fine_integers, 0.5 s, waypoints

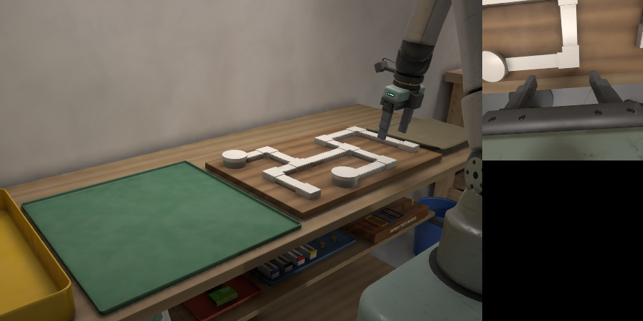R 442 -347 129, 15 1 -99, 0 -100 -1, 80. Camera -166 642 477, 72 -58 -37, -63 -78 1
44244,-34698,12944,-31279,-27,-2309,8032

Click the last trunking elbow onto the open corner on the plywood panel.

done
